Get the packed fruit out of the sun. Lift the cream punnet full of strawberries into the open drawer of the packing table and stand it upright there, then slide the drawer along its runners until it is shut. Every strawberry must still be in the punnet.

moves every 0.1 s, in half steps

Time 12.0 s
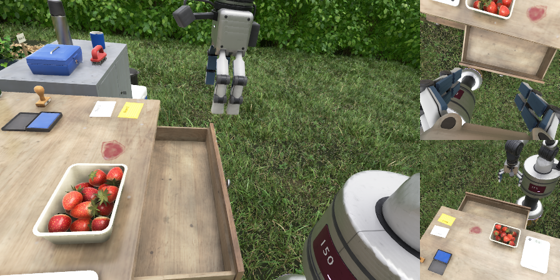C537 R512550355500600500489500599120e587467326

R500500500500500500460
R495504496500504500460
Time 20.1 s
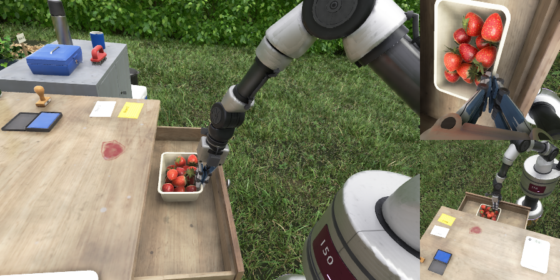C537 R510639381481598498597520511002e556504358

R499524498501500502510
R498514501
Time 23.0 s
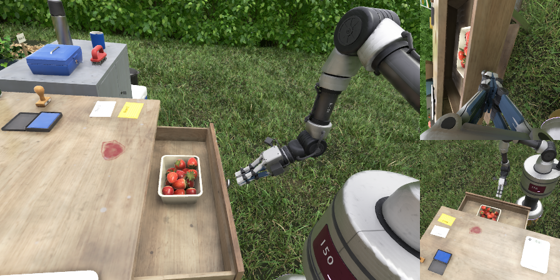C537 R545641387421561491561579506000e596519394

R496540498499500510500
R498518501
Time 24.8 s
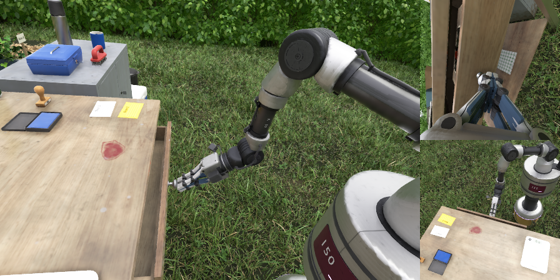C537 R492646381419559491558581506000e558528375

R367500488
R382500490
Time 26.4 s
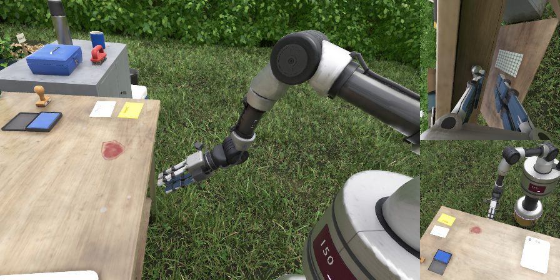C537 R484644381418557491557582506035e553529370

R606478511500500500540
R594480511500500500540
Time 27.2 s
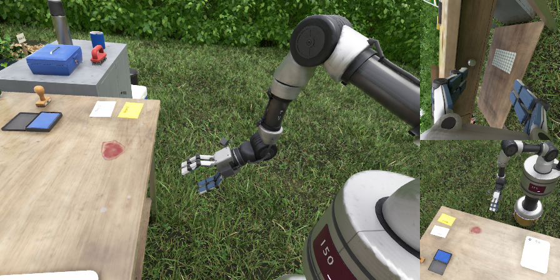C537 R503640383419557491557582506105e564522378

hold
hold
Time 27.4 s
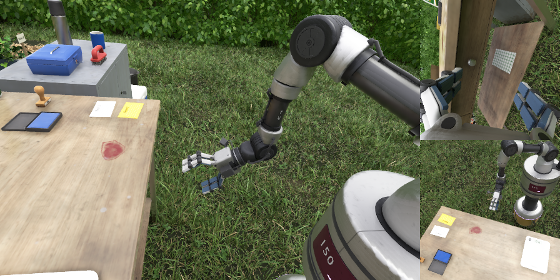C537 R503640383419557491557582506120e564522379

hold
hold
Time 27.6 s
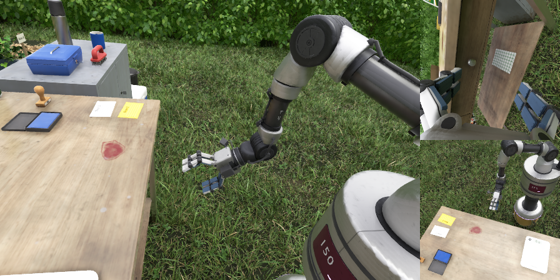C537 R503640383419557491557582506120e564522379

hold
hold
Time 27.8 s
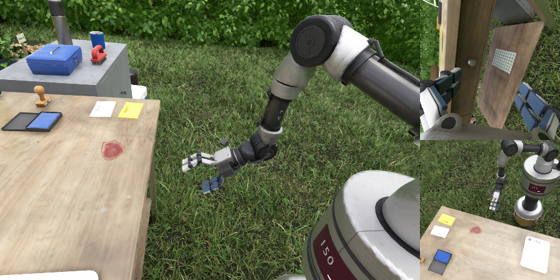C537 R503640383419557491557582506120e564522379

hold
hold
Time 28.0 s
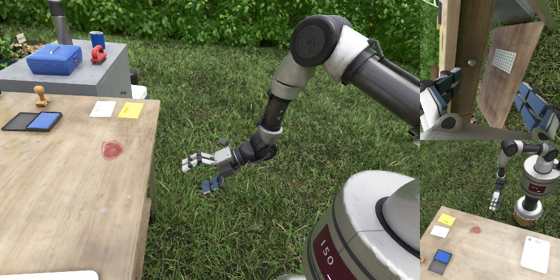C537 R503640383419557491557582506120e564522379

hold
hold
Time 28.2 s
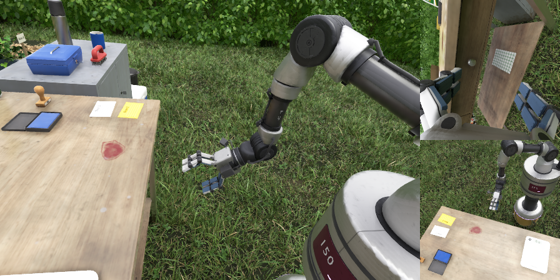C537 R503640383419557491557582506120e564522379

done
